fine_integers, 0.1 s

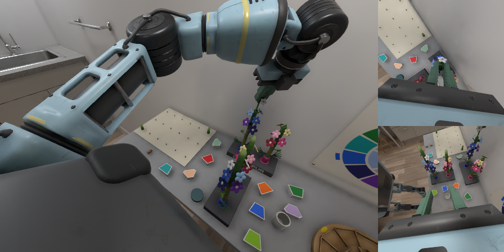R 463 -91 329, -8 67 -73, 99 12 0, 42. L 625 174 287, 23 28 -93, 77 -64 0, 13. Base. Head 44 42. Camera 177 58 522, 53 52 -67, 70 -71 0
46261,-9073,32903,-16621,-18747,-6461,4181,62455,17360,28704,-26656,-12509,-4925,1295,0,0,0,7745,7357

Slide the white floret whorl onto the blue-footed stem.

46269,-9068,32898,-16605,-18744,-6463,4181,62447,17363,27609,-26669,-12524,-4937,0,-5,14,0,7742,7356
